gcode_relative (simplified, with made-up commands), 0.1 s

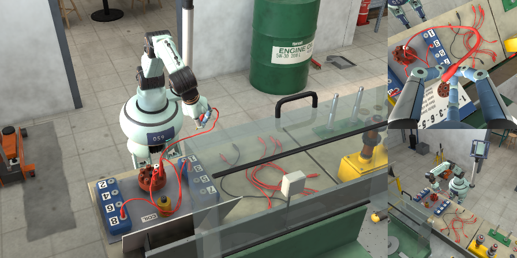R 513 39 408, -24 35 -91, 83 56 0, 6, tips 0 -16 146, 5 6 142, -6 7 142. Base. Camera 1617 -423 1280, -74 29 -60, 38 92 -3

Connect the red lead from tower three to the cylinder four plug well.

G91 G1 X3.7 Y-11.8 Z6.1 A2.1 B1.0 C-5.4 S15.5
